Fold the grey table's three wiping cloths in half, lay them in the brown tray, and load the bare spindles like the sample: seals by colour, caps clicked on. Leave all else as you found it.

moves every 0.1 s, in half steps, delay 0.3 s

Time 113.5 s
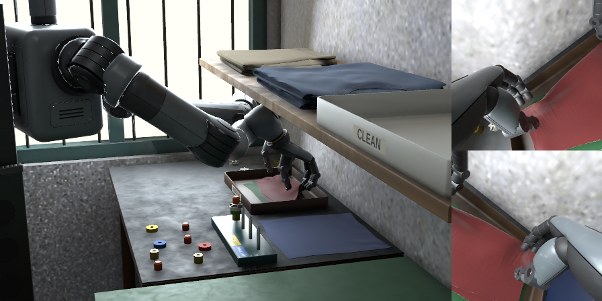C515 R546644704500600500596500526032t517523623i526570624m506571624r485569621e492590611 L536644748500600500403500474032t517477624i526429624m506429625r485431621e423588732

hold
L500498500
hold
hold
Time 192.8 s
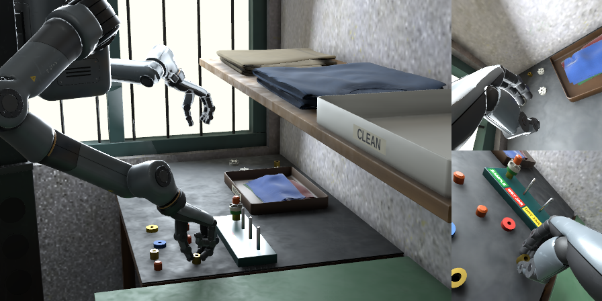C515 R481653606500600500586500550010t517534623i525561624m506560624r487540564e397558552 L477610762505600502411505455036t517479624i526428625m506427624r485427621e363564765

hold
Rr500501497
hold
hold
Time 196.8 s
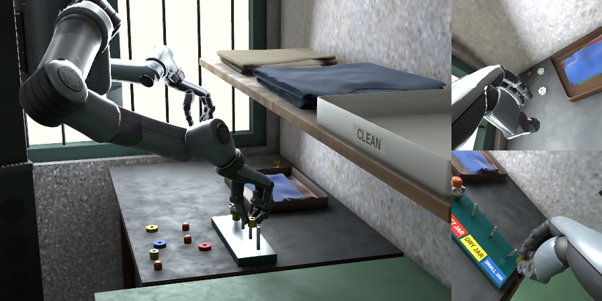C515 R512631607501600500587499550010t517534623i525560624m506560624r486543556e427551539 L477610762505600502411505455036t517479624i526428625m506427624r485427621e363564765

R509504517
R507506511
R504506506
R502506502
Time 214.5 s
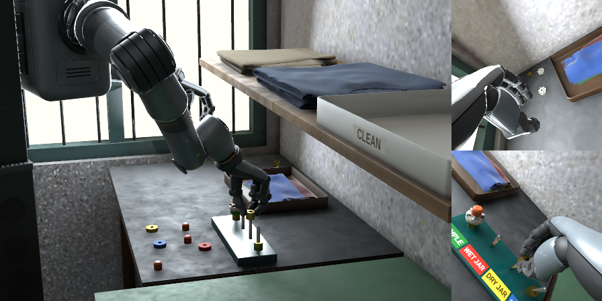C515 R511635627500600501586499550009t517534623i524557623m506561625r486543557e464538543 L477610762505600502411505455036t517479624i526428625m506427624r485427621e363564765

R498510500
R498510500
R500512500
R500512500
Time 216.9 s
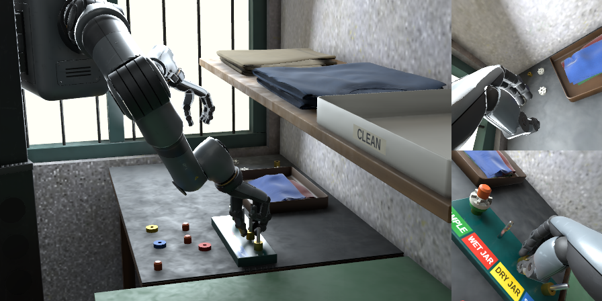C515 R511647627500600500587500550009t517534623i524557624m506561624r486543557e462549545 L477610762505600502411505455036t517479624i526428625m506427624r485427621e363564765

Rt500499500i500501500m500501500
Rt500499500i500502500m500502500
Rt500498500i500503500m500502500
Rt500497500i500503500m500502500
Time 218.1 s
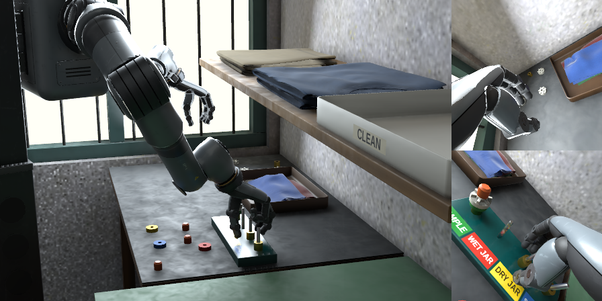C515 R511647627500600500587500550045t517516623i526577625m506578625r487541563e462549545 L477610762505600502411505455036t517479624i526428625m506427624r485427621e363564765

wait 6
R500492500
R500484500
R500472500500500502500
R500464500
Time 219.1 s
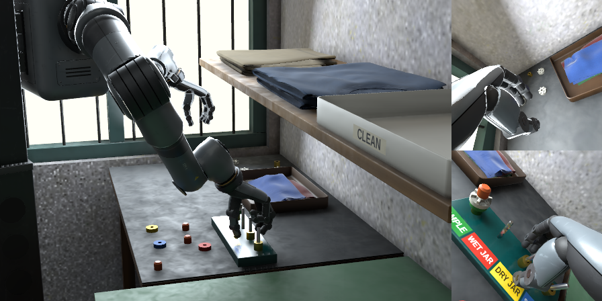C515 R511647627500600500587500550046t517516623i526577625m506578625r487541566e462549545 L477610762505600502411505455036t517479624i526428625m506427624r485427621e363564765

R500454500500498500500
R498452500
R492456501
R482464501500498500500
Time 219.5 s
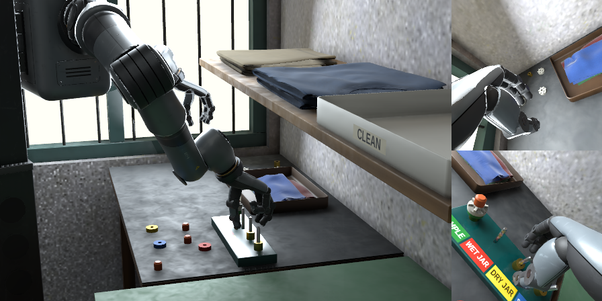C515 R511641627500600500587501550046t517516623i526577625m506578625r487541566e464544544 L477610762505600502411505455036t517479624i526428625m506427624r485427621e363564765

R468480500500496500500
R456494499500494500500
R450500498500494500500e492486495
R448500498500494500500e488488493
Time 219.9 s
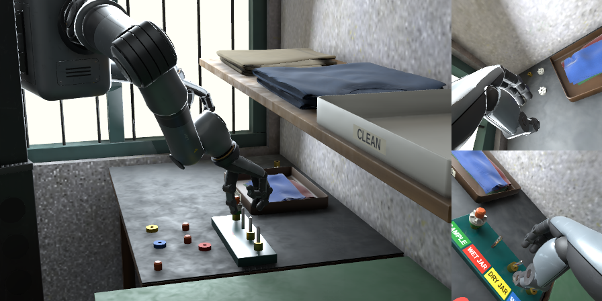C515 R509632627500600500586500551046t517516623i526577625m506578625r487541566e465534543 L477610762505600502411505455036t517479624i526428625m506427624r485427621e363564765

R450502498e483496491
R448506500500494502500
R450510500500494502500
R450514502500494500500
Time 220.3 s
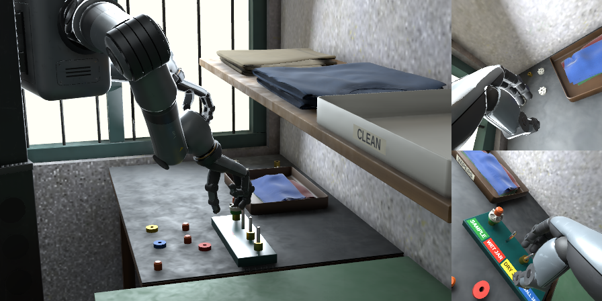C515 R496632627500600500584500555046t517516623i526577625m506578625r487541566e461532541 L477610762505600502411505455036t517479624i526428625m506427624r485427621e363564765

R450516502500494500500
R452516502500494500500
R452518502500494500500
R452518502500494500500
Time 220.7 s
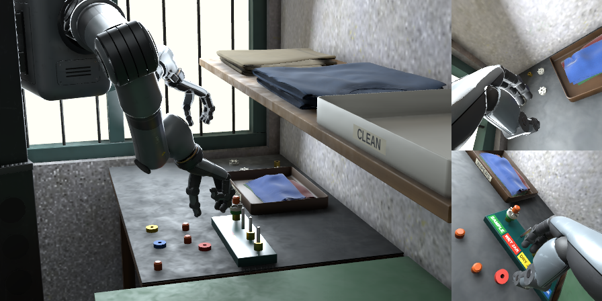C515 R485635627500600500581500559046t517516623i526577625m506578625r487541566e457535540 L477610762505600502411505455036t517479624i526428625m506427624r485427621e363564765

R452518504502494502500
R452516504502494502500
R450516502500492500500
R452518502e480516496
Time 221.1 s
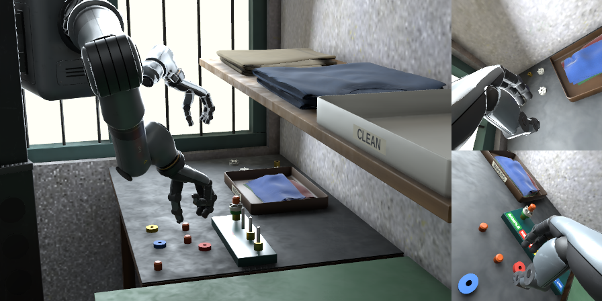C515 R475638628500600500578500562046t517516623i526577625m506578625r487541566e450539538 L477610762505600502411505455036t517479624i526428625m506427624r485427621e363564765

R452518502500494500500e480518500
R454518504500494500500
R458524503500494502500
R470530502
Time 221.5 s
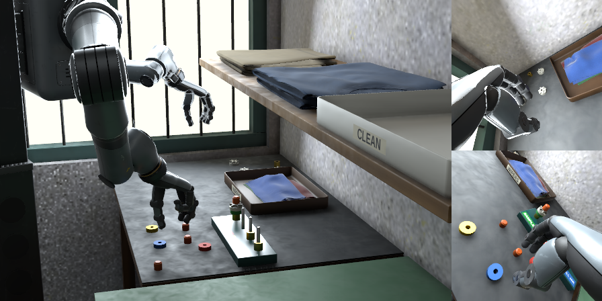C515 R464642628500600500575500566046t517516623i526577625m506578625r487541566e445543538 L477610762505600502411505455036t517479624i526428625m506427624r485427621e363564765

R482534499500498500500
R492536499
R498530500
R500522500
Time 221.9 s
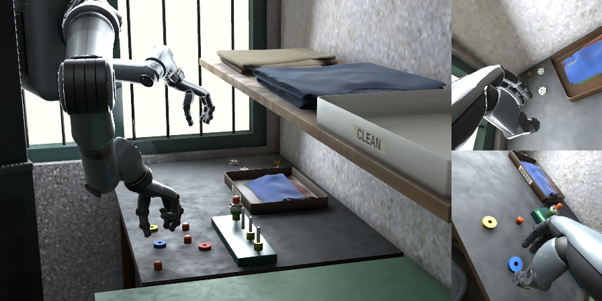C515 R457648629500600500573500568046t517516623i526577625m506578625r487541566e440549539 L477610762505600502411505455036t517479624i526428625m506427624r485427621e363564765

hold
hold
hold
R500500498
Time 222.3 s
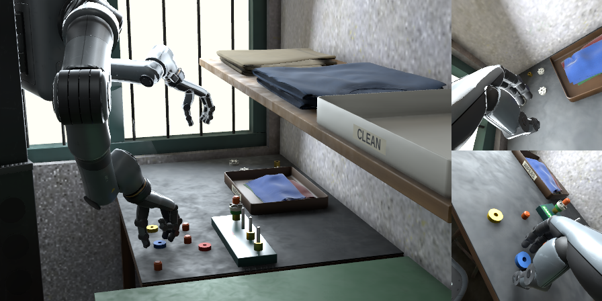C515 R457653629500600500573500569046t517516623i526577625m506578625r487541566e438552540 L477610762505600502411505455036t517479624i526428625m506427624r485427621e363564765

R500502496
R502504496
hold
R500504500500502500500
R500504500
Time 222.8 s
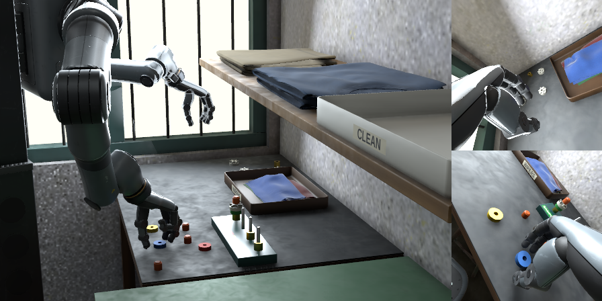C515 R457654628500600500573500569046t517516623i526577625m506578625r487541566e438552540 L477610762505600502411505455036t517479624i526428625m506427624r485427621e363564765

R500504500
R500504500
R500504500
R500500500i500501500
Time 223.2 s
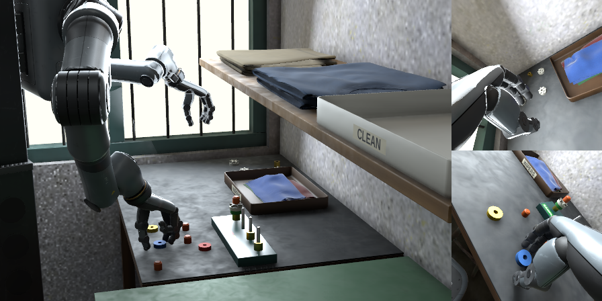C515 R457654628500600500573500568046t517516623i526577625m506578625r487541566e438553540 L477610762505600502411505455036t517479624i526428625m506427624r485427621e363564765

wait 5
Rt500502500i500498500m500498500
Rt500505500i500495500m500495500
hold
Rt500505500i499494500m500495500
Rt500504500i499494500m500495500
Rt500504500i499494500m500495500
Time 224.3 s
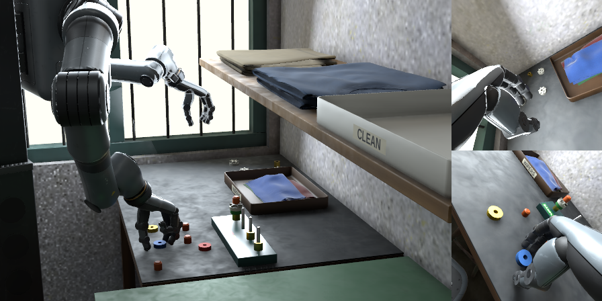C515 R457654628500600500573500568041t517518624i526575625m506575625r487541566e438553540 L477610762505600502411505455036t517479624i526428625m506427624r485427621e363564765

Rt500504500i499494500m500495500
Rt500504500i499494500m500495500
Rt500505500i499493500m500495500
Rt500505500i499493499m500495500
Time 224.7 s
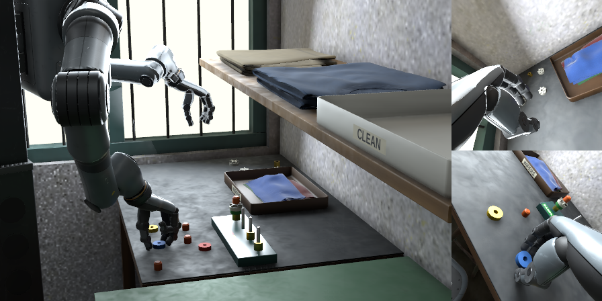C515 R457654628500600500573500568032t517522624i526569625m506570625r487541566e438553540 L477610762505600502411505455036t517479624i526428625m506427624r485427621e363564765

Rt500501500i500496499m500499500
Rt501508498i500495498m500497498r500500499
Rt502514496i499493497m500495497r500500497
Rt502517495i499491497m500493497
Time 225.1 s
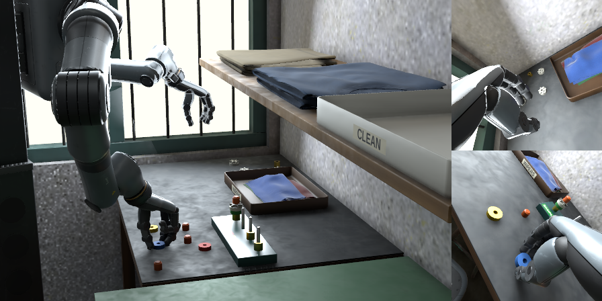C515 R457654628500600500573500568024t516525624i525565626m506565625r487541566e438553540 L477610762505600502411505455036t517479624i526428625m506427624r485427621e363564765

Rr500500497
Ri499490498r500500497
Rt501515496
Rr500500497
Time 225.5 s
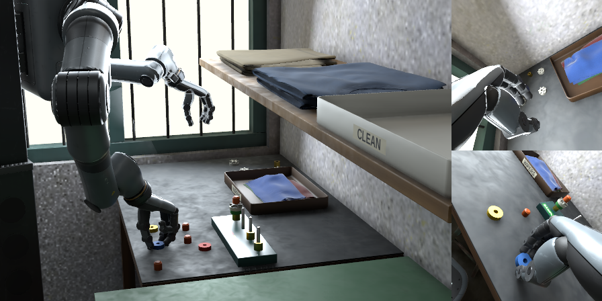C515 R457654628500600500573500568021t517526623i525564625m506564624r487541564e438553540 L477610762505600502411505455036t517479624i526428625m506427624r485427621e363564765

hold
Rr500500497
hold
hold
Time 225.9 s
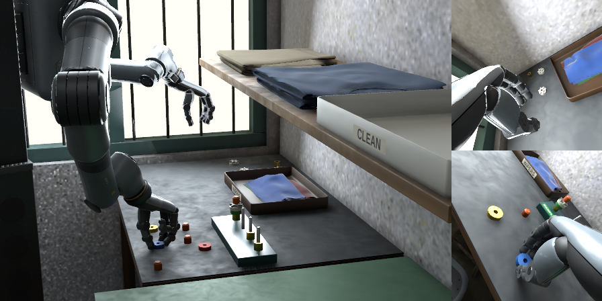C515 R457654628500600500573500568021t516527623i525563625m506564624r487541561e438553540 L477610762505600502411505455036t517479624i526428625m506427624r485427621e363564765

R500492500t502515496r500501498
R502484500
R504472498
R506466496r500502499
R513462493
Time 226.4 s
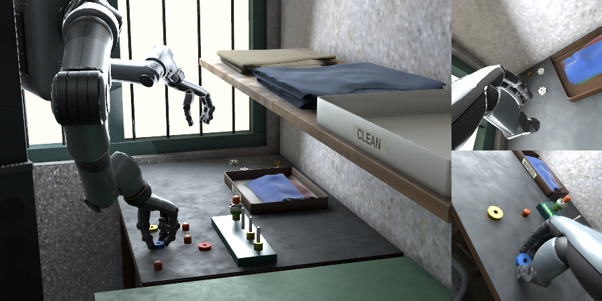C515 R457654628500600500573500568021t516527623i525563625m506564624r487541558e438552540 L477610762505600502411505455036t517479624i526428625m506427624r485427621e363564765

R521464490500502500500
R531472484500506500500
R538480479500508500500
R542484473500508500500e526462498
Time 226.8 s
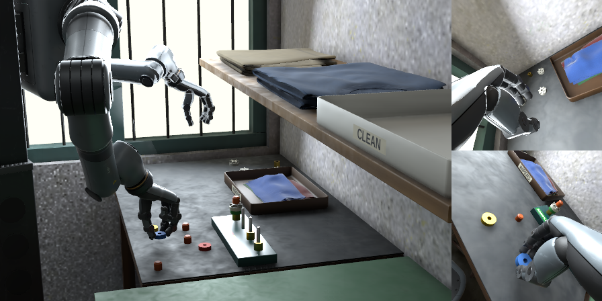C515 R459646627500600500574500568021t516527623i525563625m506564624r486543556e441544538 L477610762505600502411505455036t517479624i526428625m506427624r485427621e363564765

R544484473500510500500e528460498
R544484473500510498500e526464502
R544484473500508498500
R542484473500508500500
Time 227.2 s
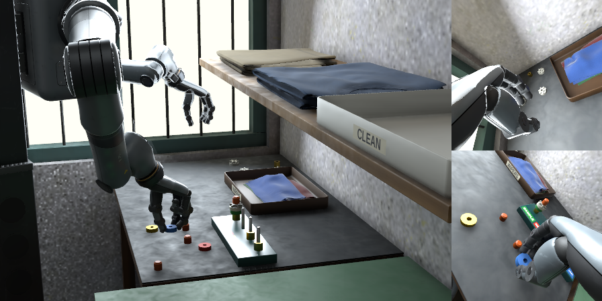C515 R466642623499600500577501564021t516527623i525563625m506564624r486543556e445538537 L477610762505600502411505455036t517479624i526428625m506427624r485427621e363564765

R544484473500510500500
R544486473500510500500
R544486475500508500500e529460510
R544484475500508500500e539454517
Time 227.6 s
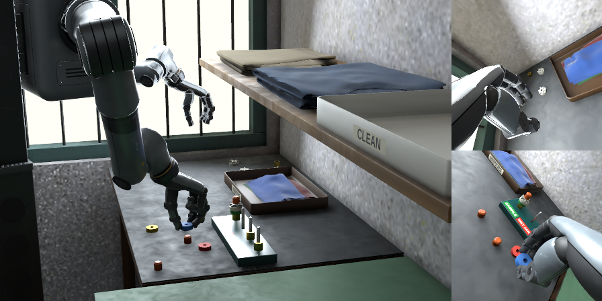C515 R476638617500600500581500559021t516527623i525563625m506564624r486543556e451529537 L477610762505600502411505455036t517479624i526428625m506427624r485427621e363564765

R544486477500508500500e546454524
R546490481500506500500e550458528
R549492486e548464530
R551496490e538474525
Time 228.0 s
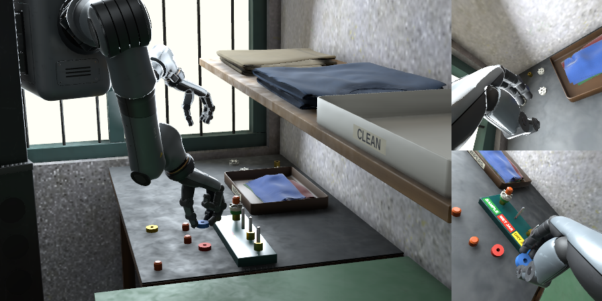C515 R487635611499600500585500552021t516527623i525563625m506564624r486543556e460518541 L477610762505600502411505455036t517479624i526428625m506427624r485427621e363564765

R553498492e531482520
R553498490e515494511
R553496490e506498504
R545498491e502504500
